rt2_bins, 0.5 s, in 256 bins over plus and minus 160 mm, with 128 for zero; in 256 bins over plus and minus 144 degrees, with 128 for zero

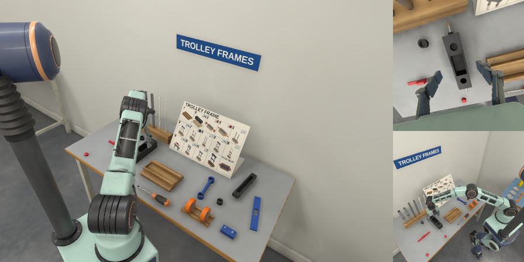R 440 522 96, 0 0 -100, 23 -97 0, 100. Base. Camera -105 -427 974, 58 56 -60, 72 -69 6

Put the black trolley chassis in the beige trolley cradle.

0 128 127 97 128 128 128 70 128 128 128
